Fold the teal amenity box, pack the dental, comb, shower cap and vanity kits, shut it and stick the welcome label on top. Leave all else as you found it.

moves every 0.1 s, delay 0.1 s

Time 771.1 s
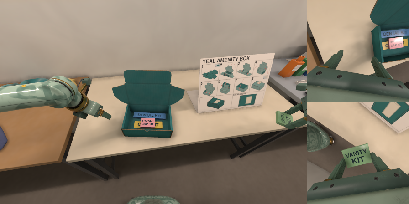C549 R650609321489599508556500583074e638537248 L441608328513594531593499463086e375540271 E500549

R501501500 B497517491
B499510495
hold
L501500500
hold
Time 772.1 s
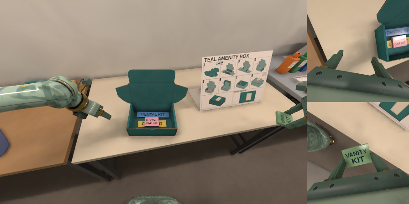C549 R650609321489599508556500583074e638537248 L441608328513594531593499463086e374540271 E500549

R474499501500505500500 L508481507504513495492
R449499503500509500500 L516462515508525489483
R439498504500511500500 L518455517509530487500
R438499504500511501500 L519455518509531486492
R438500504499511501500 L521455520510531486500
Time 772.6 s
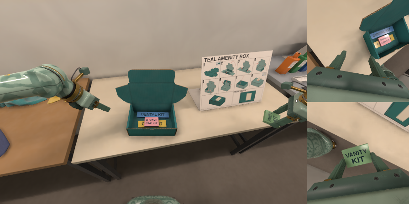C549 R633609322490599509565499576074e638537247 L446596333534589532578493437069e373538268 E500549

R438499504499511501500 L522458520510531486492
R438499503500511501500e494494522 L525464523510531487500
R438500503500511501500 L528470527510531487491
R438499504500512500500 L532476530510531487500
R438500504500511500500 L533483530509528487500
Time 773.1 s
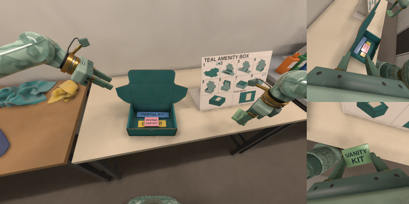C549 R600609324492599511579499561074e636535256 L459575345568571516528494404044e379539277 E500549

R438499504500511501500 L522490519506518491500
R439499504500511501500e475490543
R438498503500511501500 L500499499
R438498503500511501500
R439499503500511501500
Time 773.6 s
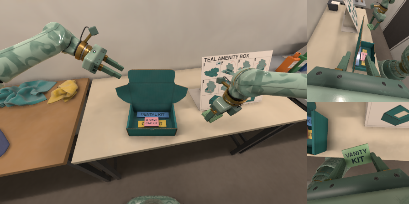C549 R567608327495599513590499543074e624531278 L468570353579561501501500400044e390543289 E500549

R439500503500511501500
R439499503500511501500
R438499503500512500500
R439499504500512500500
R438499504500511501500
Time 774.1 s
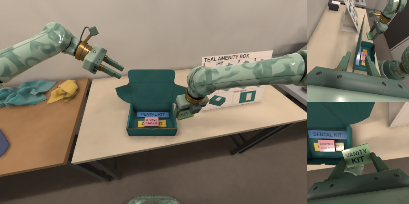C549 R534608329498599513597499522074e598527299 L468570353579561501501500400044e390543289 E500549

R437499504500511501500
R439502504500511501500
R454519502500508501500
R473537500501505501500
R489544499501503501500
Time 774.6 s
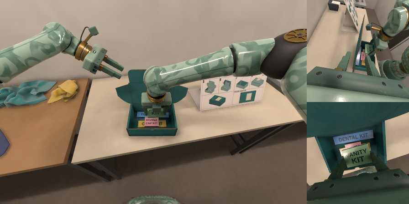C549 R503611331500599513600499503074e568529308 L468570353579561501501500400044e390543289 E500549

R497541499
R501532499
R502521500500500500512
R502510500
R501503500
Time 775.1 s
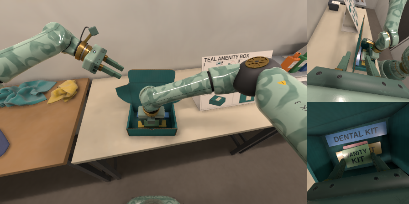C549 R500630330500599514600500501086e562541308 L468570353579561501501500400044e390543289 E500549

hold
hold
R501495500
R500487500
R500474502
R501462504501499500497
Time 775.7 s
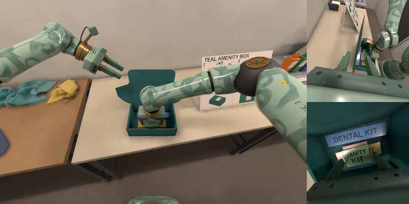C549 R500628330500599514600500501086e562540308 L468570353579561501501500400044e390543289 E500549

R507452505502497502500e515466498
R516449506504494504486
R533457504510486509500
R549469500516478513486
R557475497519475515500
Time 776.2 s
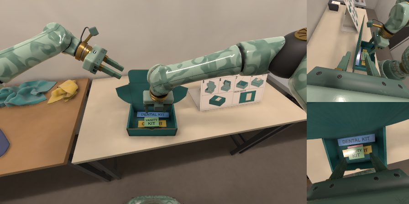C549 R507605333491597521599506512069e578526306 L468571353579561501501500400044e390543289 E500549

R558477497520474516486
R551479500519475515500
R546482504517476514486
R537487510515478513500
R527490518515481512500
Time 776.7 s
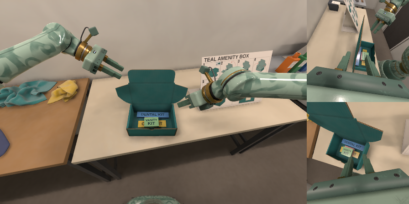C549 R534593332451579538578520560027e623534279 L468571353579561501501500400044e390543289 E500549

R521492522514483511487
R517494528514483511500e504526491
R514496535514482512500e495538503
R511498539514481512486e486541514
R508498541515482512500e477539523
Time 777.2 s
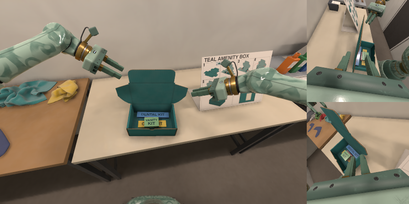C549 R546589346425557534549515586014e629546270 L468571353579561501501500400044e390543289 E500549

R506498542515482512500e466539531
R505499539514484511500e458535535
R502501523508490507500e469521523
R499501507503496503500
R499500499
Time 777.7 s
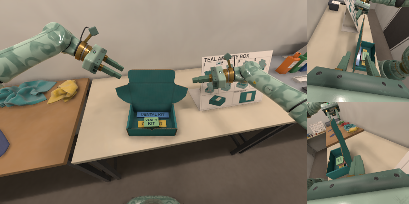C549 R549589365408535518520501598000e612563284 L468571353579561501501500400044e390543288 E500549

hold
hold
hold
hold
hold
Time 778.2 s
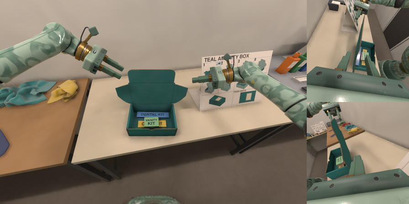C549 R549589365408534518519500598000e612564284 L468571353579561501501500400044e390543289 E500549

R499499499 L500499499
hold
R500499499
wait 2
L523516496e508504507
L545532494500501500496
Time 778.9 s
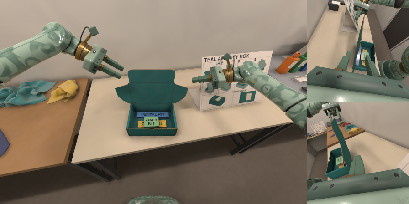C549 R549589365408534518519500598000e612564284 L468570353579561501501500400044e390543289 E500549

L548534495
L536527498500500500484
L520516499
R497500498 L508507499500499500476
R490504495500498500500
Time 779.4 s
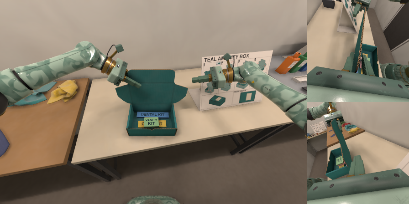C549 R549589365408534518519500598000e612564284 L487584351579561500500500400024e398549294 E500549

R482509491500495500500e491511502
R477511489500493500500e487516503
R478510489500493500500e487515503
R488507484501491500500e491512501
R498505478501489500527e496509498
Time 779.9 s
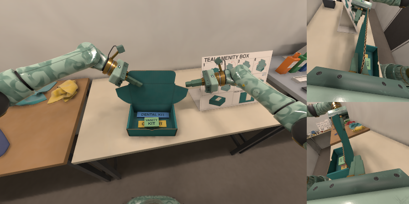C549 R540593361407534510511500599000e607569285 L487584352579561501501500400002e399549294 E500549

R499502479500492500500e500509494
R494500484500496500540e501511492
R487500488500499500527
R480500492499500500515
R474500495 L500501501
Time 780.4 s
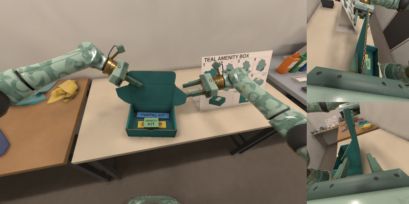C549 R536594352406534500500500600054e607574282 L487584351579561499499500400002e399549295 E500549

R472500497500500500491
R474499499
R478499500500500500483
R477500500
R477500500500501500483
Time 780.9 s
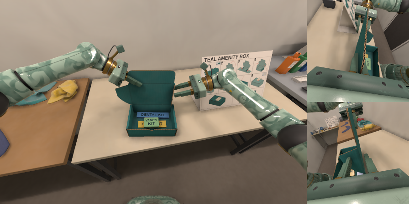C549 R524594350406535499499500600037e603576284 L487584352579561501501500400002e398549294 E500549

R483500501
R491500503500500500480
R496500504
R497500503 L502501500501499500524
hold
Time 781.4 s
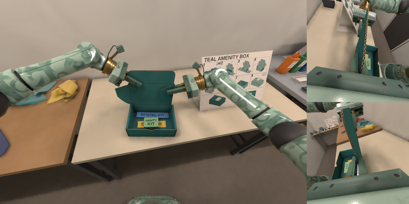C549 R517594351406535499499500600006e599577286 L487584352579561500500500400002e398549294 E500549

hold
hold
R501500500 L497497499
L481485499
L464473500500500500492
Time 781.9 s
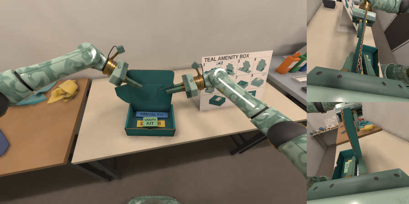C549 R516594352406535499499500600006e598577287 L487584351579561501501501400026e398549294 E500549

L455472505500500498500e480486487
L456481511500499495475e486499489
L464505519500497489500e496527491
L469528526501494484500e506550492
L473549518501493483500e509561486
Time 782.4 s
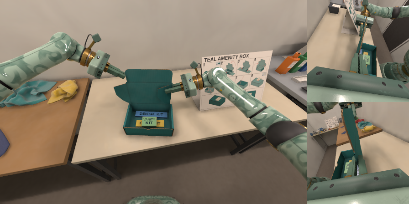C549 R514593352406534499499500600006e597577287 L469575356585553502502501400002e391550289 E500549

R502500501500500500500 L491551503501495483500e514562482
L496536488500501490500e512543485
R500500499 L497516480500508496527e506520492
L502505480500507499500e499508494
L507503483500503501540e496506492
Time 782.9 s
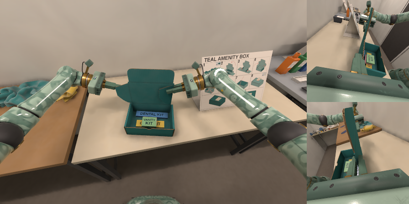C549 R516594352406534499499500600006e598577287 L461594355594534503503500400009e396574282 E500549

L514501487500501501527e498505493
L520501491500501500512e501505498
L526500494e505505502
L528500496500500500492
L526500498
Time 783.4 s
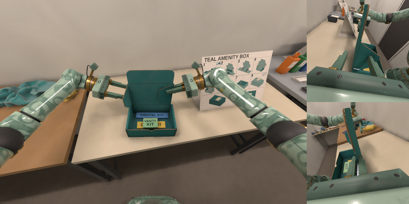C549 R516594351406534497497500600006e598577287 L469595350594534501501500400060e396577280 E500549

L523500499500500500480
L522499500
L522499500500500500484
L517500501
L510500502500500500480
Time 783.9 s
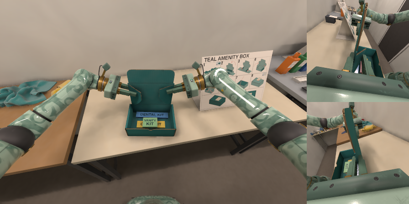C549 R517594352406534498498500600006e598577287 L482595349594534500501500400020e401579283 E500549

L504500503
L503500502
hold
hold
hold
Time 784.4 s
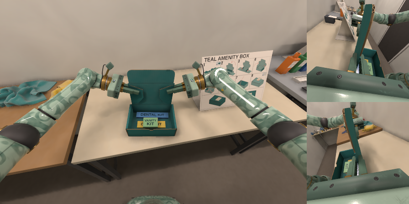C549 R517594352406534498498500600006e598577287 L484595351594534500500500400008e403578284 E500549

R498500492510502500500 L503501492510499500500
R498502484520502500500 L503502484521499500500
R498505477527502500500 L502505477528499500500
R498508475530502500500e517519465 L502508475531499500500
R498511476532502501500e513521463 L502512475532499499500
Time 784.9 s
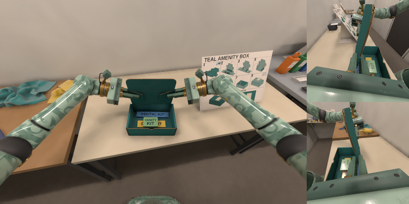C549 R517595345406533509498469595006e603582279 L484596344594533510499530405008e399583277 E500549

R498514477532502501500 L502514476532499499500
R498514481529502501500 L502514479529499499500
R499513486523502501500 L501514483524499498524
R499508492514502501500 L498512487515500498500
L491509490
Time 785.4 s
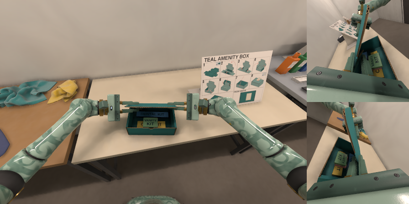C549 R517602335406525524499427568006e607593261 L484603333594524525500573432032e397596258 E500549

L469500489
R500500501 L450489488499499500489
L456468500496496505500e462467496
L479454513493493510491e467458519
L513455509491490512500e480461531
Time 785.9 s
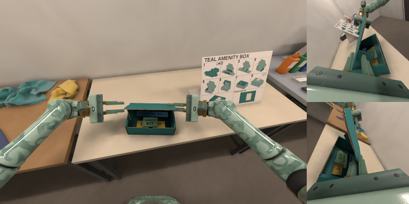C549 R517602334406524525499426567006e607594260 L468595331591529529499572430014e387590250 E500549

L540466495490489513495e497473536
L554476484491490513500e515487542
L559482481492490512492e531497548
L561484480492490511500e546499555
L560487479492490510500e556496556
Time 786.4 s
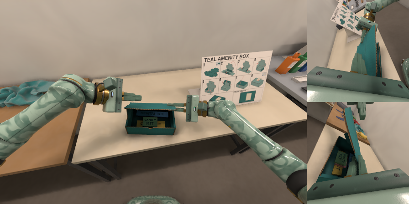C549 R517602334406524525499426567006e607594259 L491580327576553538498559419000e389578271 E500549

L556502477494493507500e556502540
L548518475497496504500e548514519
L528525475
L509526478
L501530486499500500500
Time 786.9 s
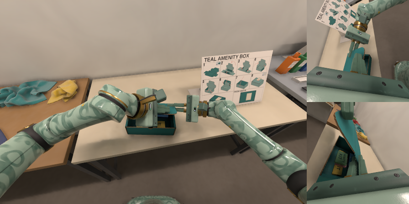C549 R517602334406524524498425566006e606594259 L514585315567562541501554416000e413582287 E500549

L501535495
L501532506
L500525513
L499517516
L499511514
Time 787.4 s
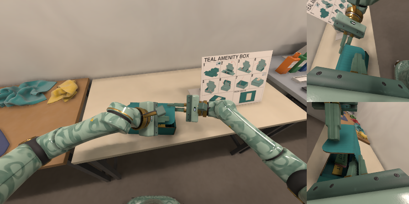C549 R517602335406524526499425567006e607594259 L515599316567563540501553416000e412590280 E500549

L498506510
hold
hold
hold
hold
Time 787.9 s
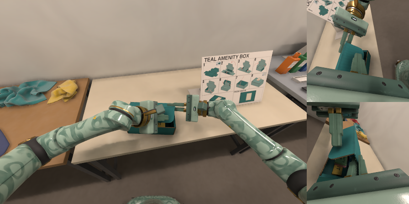C549 R517602335407524526499426567006e607594259 L515601319567563540500553415000e412590280 E500549

L496503504500502500500
L494505506500504500500
L495505509500503500500
L496504510
L497502508
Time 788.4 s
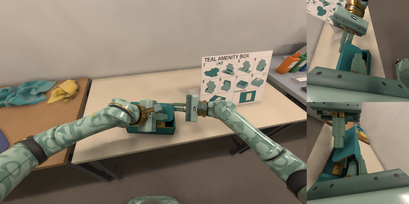C549 R516602335407524526499425567006e607594259 L514603321569563536496553415000e410588280 E500549

hold
hold
hold
hold
R500506493509498501500 L495508499501500501500
R500512489517499500500 L494516495501501501500
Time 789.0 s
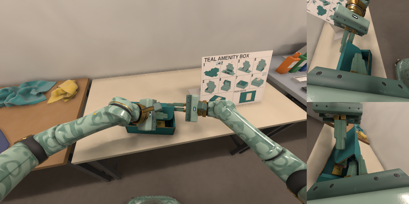C549 R516602335406524526500425566006e606594259 L514603321569563536496553415000e410588280 E500549

R500516488521499499500 L495521494
R501517489521499499500 L496522494500499500500
R501517491519499499500 L496518493
R501515493516499499500 L496510491
R501510495509499499500 L492490490496498504500
